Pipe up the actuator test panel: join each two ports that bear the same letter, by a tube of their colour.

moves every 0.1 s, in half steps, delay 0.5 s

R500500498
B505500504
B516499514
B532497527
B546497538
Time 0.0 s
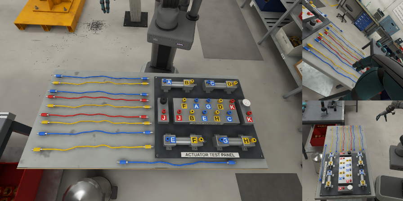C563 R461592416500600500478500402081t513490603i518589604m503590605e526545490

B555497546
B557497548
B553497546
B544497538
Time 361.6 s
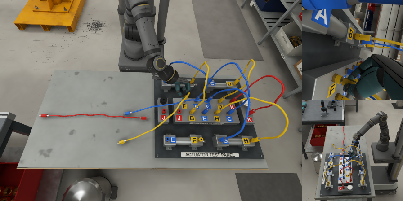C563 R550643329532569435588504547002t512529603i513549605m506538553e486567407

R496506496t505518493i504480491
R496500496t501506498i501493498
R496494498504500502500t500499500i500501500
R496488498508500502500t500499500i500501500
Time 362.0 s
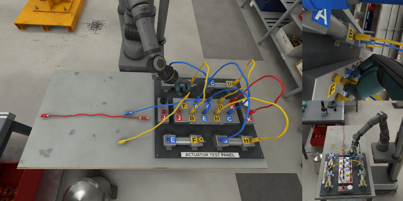C563 R550643329532569435588504547002t512529603i513549605m506538553e486567407

R496480502512500500500t500499500i500501500
R496474506514500499500t500498500i500501500
R498476502t500497500i500502500
R500482498506500500500
Ri500502500m500499502
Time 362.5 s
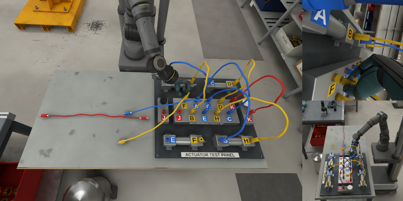C563 R549642329532570436588503547005t512527604i513552606m506538553e486567408

Rm500500504
R500498498t501499501i500501500m500498505
Rm500500506
Rm500500504
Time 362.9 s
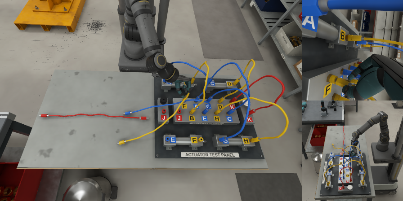C563 R549638330532574441588500547008t512524604i513554606m506538553e487567409

Rm499501504
R500498496m499500502
R500494492t500503500i500497500m500500502
R500494492t500506500i500494500m500500501
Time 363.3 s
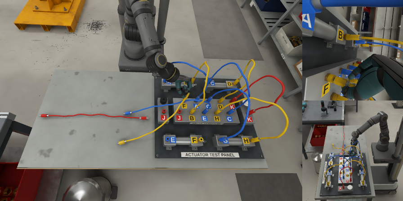C563 R549638330532574441588500547010t512523604i513555606m506536558e487567408

hold
Rt500505500i500494500
Rt500505500i501494500
Rt500505500i501494500
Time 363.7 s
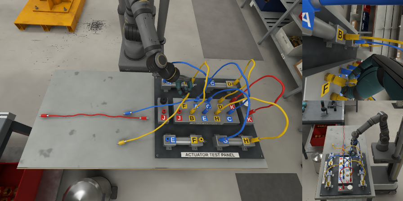C563 R550637329532574441588500547009t512524605i513555606m505536562e486567408

Rt501505499i501494498
Rt502515495i503483494m500500498
Rt503524489i505475488m500500497
Rt503527488i505472486
